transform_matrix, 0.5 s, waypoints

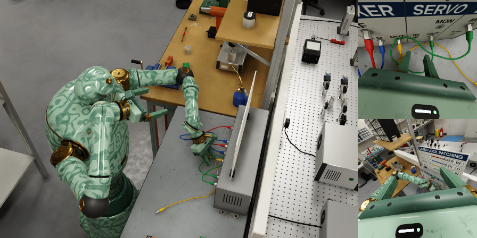R 367 -46 566, 54 79 -29, 81 -58 -8, 110. L 562 97 93, 50 -18 -85, -30 -95 2, 34. Base. Camera 752 -866 1475, -22 63 -75, 95 32 -1
right matrix: 0.233 0.810 0.538 0.367 0.191 -0.581 0.791 -0.046 0.954 -0.081 -0.290 0.566; gripper: 0.110
left matrix: 0.810 -0.303 0.502 0.562 -0.245 -0.953 -0.179 0.097 0.533 0.022 -0.846 0.093; gripper: 0.034
base: 0.000 0.000 0.000

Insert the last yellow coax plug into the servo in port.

right matrix: 0.233 0.810 0.539 0.367 0.191 -0.581 0.791 -0.046 0.954 -0.081 -0.290 0.565
left matrix: 0.558 -0.761 0.329 0.521 -0.633 -0.648 -0.424 0.023 0.536 0.028 -0.844 0.098
